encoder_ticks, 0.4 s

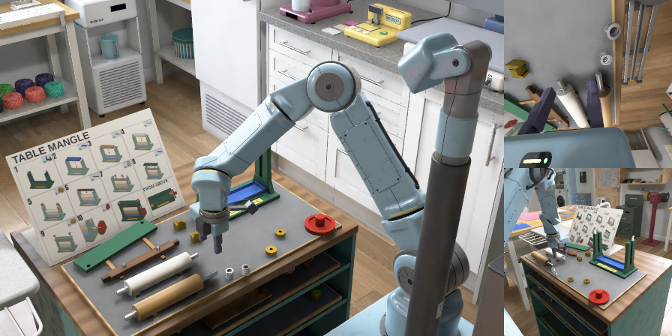R joints 0 37 39 110 -46 52 -46, 481 225 87, 0 0 -100, -100 0 0, 51. Torso joints 510. Base. Camera -482 853 1005, 68 -52 -52, -61 -79 -2
2043,2470,2488,3296,1520,2639,1525,51,510,0,0,2048

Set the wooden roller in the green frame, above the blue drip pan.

1899,2505,2476,3212,1514,2693,1603,51,510,0,0,2048
